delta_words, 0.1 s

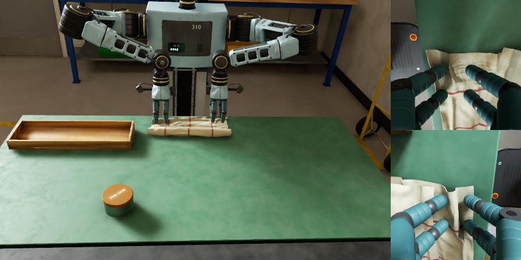R -102 688 1105, 1 99 -17, -4 17 98, 19, tips 19 -18 131, 19 17 131, -19 17 131, -19 -18 131. L 112 687 1122, 1 99 -17, 4 -17 -98, 22, tips 19 19 131, 19 -19 131, -19 -19 131, -19 19 131. Base. Camera 706, 2 56 83, 100 -4 0

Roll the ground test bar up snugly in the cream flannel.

R down 1 away 5 tipaway 3 open 1i500501500m500501500r500500500 L down 2 tipaway 3 open 1t500500500i500500500m500499500r500500500 B500500500
